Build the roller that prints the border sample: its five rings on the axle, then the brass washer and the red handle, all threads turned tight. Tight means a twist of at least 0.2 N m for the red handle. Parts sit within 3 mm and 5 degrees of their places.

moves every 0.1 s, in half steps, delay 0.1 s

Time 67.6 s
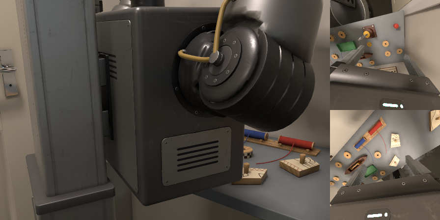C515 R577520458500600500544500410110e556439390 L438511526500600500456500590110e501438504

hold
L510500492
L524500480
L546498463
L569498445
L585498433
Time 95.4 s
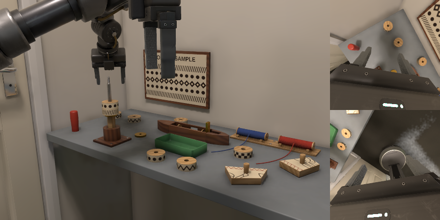C515 R498520386500600500525500403110e463439324 L451550538491587549598500517074e473479445

L503536560502460500500
L503534560502462500500
L503534560502462500492
L501534560500462498500
L501536560500460498500
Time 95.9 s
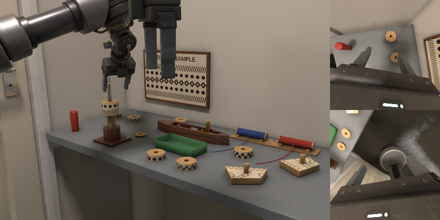C515 R498520387500600500525500403110e463439324 L452559554474586543586501550074e468487460

L503536558500462500500
L505538554502464500500
L505542546502470500500
L504538532500480498500
L500534516500490498500
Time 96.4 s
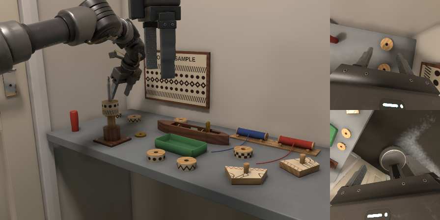C515 R498520387500600500525500403110e463439324 L453570568461586532565501576066e453498482

L500522506
L502510500
hold
hold
hold
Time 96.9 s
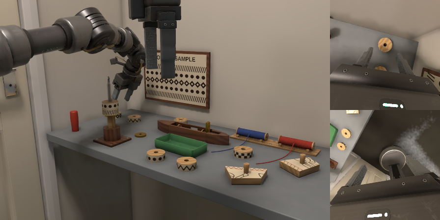C515 R498520386500600500525500403110e463439324 L453575570461587531562500579066e449504486

L494514504
L488530510
L476554520
L470566526
L472560522
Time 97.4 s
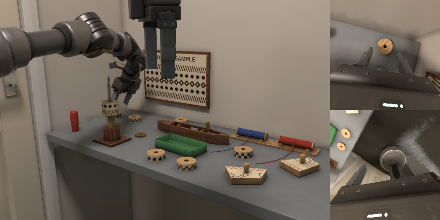C515 R498520386500600500525500403110e463439324 L451580572461587531562500579066e447508488

L482540514500500500460
L490520506502500500460
L496508502502500500460
L500502500500500500460
L500500500500500500490
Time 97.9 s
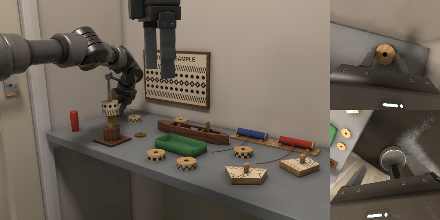C515 R498520387500600500525500403110e463439324 L446590576460586531562500579050e443517492

L498500500500500500490
L498500500500500500490
L500500500500500500490
hold
hold
hold
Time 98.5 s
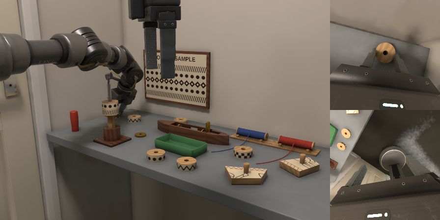C515 R498520387500600500525500403110e463439324 L446590576460586531562500579047e442517492

L500480498
L500458494
L502424488500502500500
L502402480500506500500
L504394466500512500500
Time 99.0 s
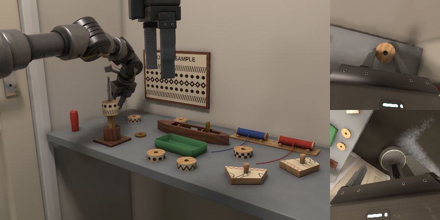C515 R498520387500600500525500403110e463439324 L446580574461587531563500578047e445509490

L505400452500520502500
L507414440500528502500
L507432430500534500500
L509448426500536500500
L509454424498538502500e557472409
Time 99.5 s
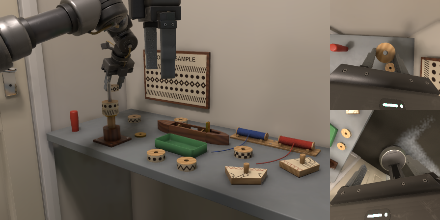C515 R498520386500600500525500403110e463439324 L448558560470587540579499562047e461488471

L509458424498538502500
L509460426498538502500
L509460426500538500500
L509460426500536500500
L509460424500536500500
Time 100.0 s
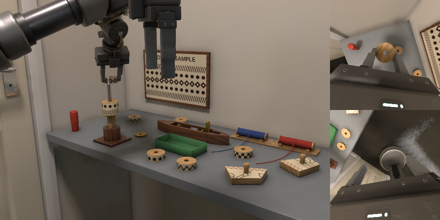C515 R498520387500600500525500403110e463439324 L450547541484586548595500531047e472481449

L511460426498538502500
L511460426498538500500
L509460424498538500500
L509460424500538500500
L509460424500538502500
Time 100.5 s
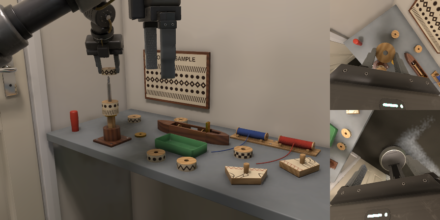C515 R498520387500600500525500403110e463439324 L453537522501586550600500498047e474472431

L511460424498538500500
L509466428498536500500e477452448
L507490442498530500500
L504516458500520500500
L504532478500510500500
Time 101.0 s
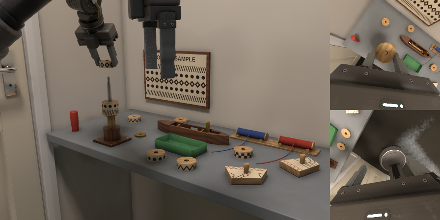C515 R497520386500600500525500403110e463439324 L455530505516586548595500469047e470462417

L502532492498504502500
L500520500
L498508500500500500500
hold
hold
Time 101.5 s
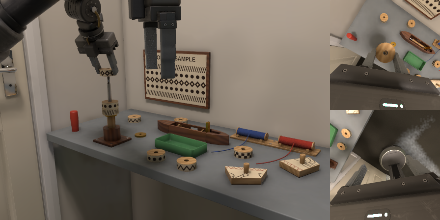C515 R498520387500600500525500403110e463439324 L455536503517587547594500466047e472464417

hold
L502500500
hold
L500506500
L500516500
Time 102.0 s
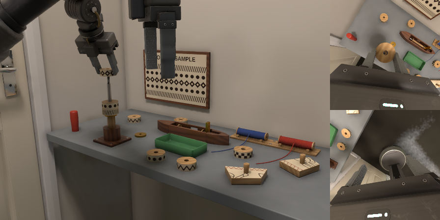C515 R498520387500600500525500403110e463439324 L455536503517587547594500466047e472464417

L500528500
L500534500
L500540500
L500548498
L500556498
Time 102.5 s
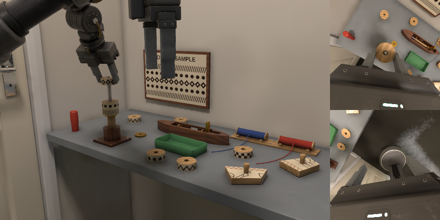C515 R498520387500600500525500403110e463439324 L455544503517587547594500466047e474469419

L500560500
L500552500
L498538500e508520514
L498520498
hold
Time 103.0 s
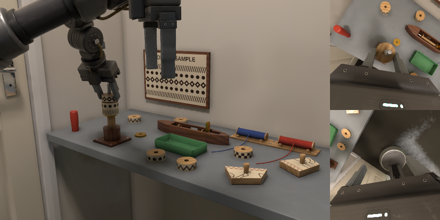C515 R498520387500600500525500403110e463439324 L455557503517587547594500466047e478478424

hold
hold
hold
L500502500500500500512
hold
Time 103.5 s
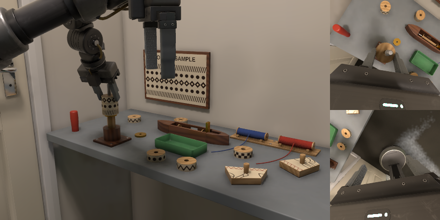C515 R498520386500600500525500403110e463439324 L455557503517586547594500466047e479478424

hold
hold
L500498500e492482500
Le476454502
Le462432504
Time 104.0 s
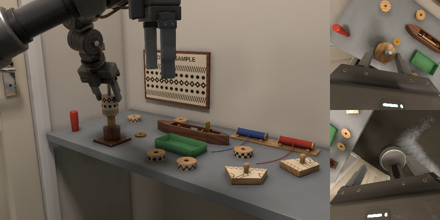C515 R498520387500600500525500403110e463439324 L455557503517586547594500466059e478477424

Le454428507
Le452430509
Le448432515
L500496498500500500515e448438513
L498482488e458450496
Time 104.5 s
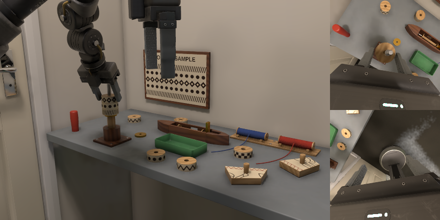C515 R498520387500600500525500403110e463439324 L455557503517586547594500465059e467459426

L498466474500504500500
L507458454500510500500
L519468438500518502500
L537496432500528502500
L553524433500536500500
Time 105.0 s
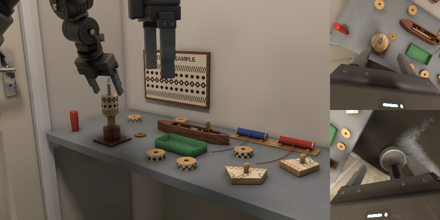C515 R498520386500600500525500403110e463439324 L458550493521586546590501457074e459449418

L559540433498538500500e514512482
L561544433498538500500e516516486
L561542433500538500500
L561542433500540498500
L559542433500540498500
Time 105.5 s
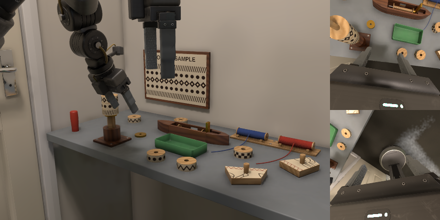C515 R498520387500600500525500403110e463439324 L473560475535587536571501429074e463453411

L555544437498536500492
L549548445500532500500
L541548454500526500500e524534500
L522542474500516500500e520528510
L508530490
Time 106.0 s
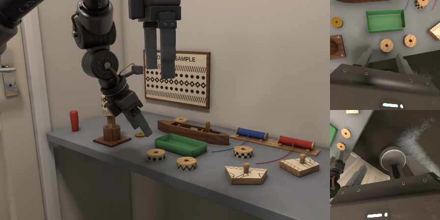C515 R498520386500600500525500403110e463439324 L485572461543587525548501412066e470462408

L500516498
hold
hold
hold
L502502502
L508514504
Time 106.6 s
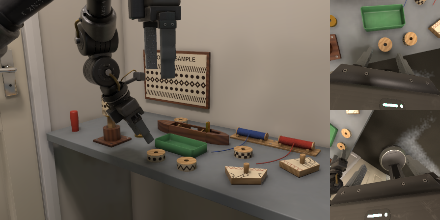C515 R498520386500600500525500403110e463439324 L485575460544587524547500412066e472465409

L516530508
L526552512
L534566518
L530560516
L522542510500500498460
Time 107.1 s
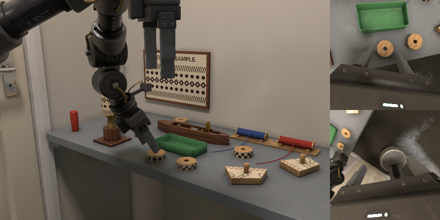C515 R498520386500600500525500403110e463439324 L490584463544587524547500412066e478475411

L510522504500500498460
L504508502500500500460
L502500500500500500460
L500500500500500500490
L500500500500500500490
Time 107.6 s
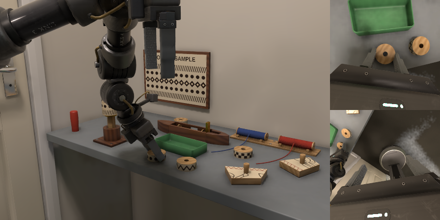C515 R498520386500600500525500403110e463439324 L493590465544587524547500412047e481481412

L500500500500500500490
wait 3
L498480500
L496458502e480456502
L494426506
L492404508
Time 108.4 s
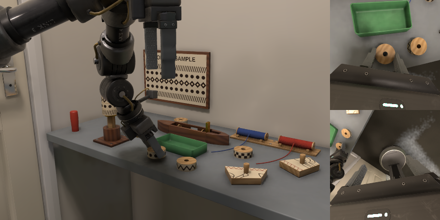C515 R498521387500600500525500403110e463439324 L493586465544587524547500412047e479477412

L486390514500498500500
L480390520e438410491
L470398532500496500500e436416505
L460408542500492500500e436426515
L447420553500490500500
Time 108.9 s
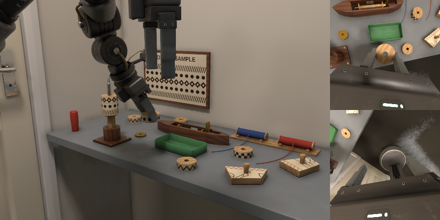C515 R498520386500600500525500403110e463439324 L489560469544587524549500413047e465455410

L441430561500488500500
L435436565500488500500
L433438569500488500500
L433440569500488502500
L433440567500486502500e442464531
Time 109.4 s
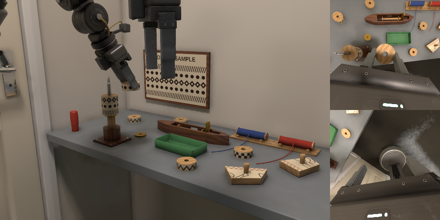C515 R498520386500600500525500403110e463439324 L474542485542586528557500418047e450441419

L435442565500486500500e442468529
L439452561500488500500e450476531
L451484551502490500500e470490536
L468514536502492500500
L484530518
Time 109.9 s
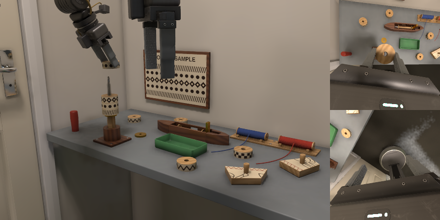C515 R498520386500600500525500403110e463439324 L459530500538587532565500424047e437434427

L494528506
L498518500
L500508498
hold
hold
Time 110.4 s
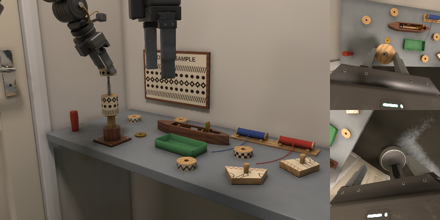C515 R498520387500600500525500403110e463439324 L456536503537586534567500426047e438436432

L500500500
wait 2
L498512500
L500526500
L500536500
L500540500
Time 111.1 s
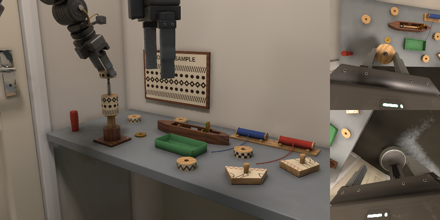C515 R498520386500600500525500403110e463439324 L456538503537586534567500426047e439437434

L500548498
L500552498
L500542500e512520532
L500528500e504512522
L498514498
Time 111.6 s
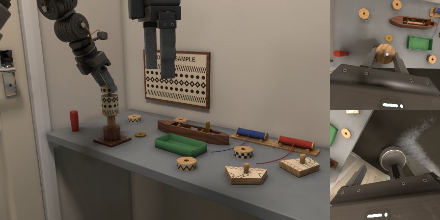C515 R498520387500600500525500403110e463439324 L456550503537586534567500426047e444443442

L498504498
hold
hold
L500500500
L500500500500500500512
hold
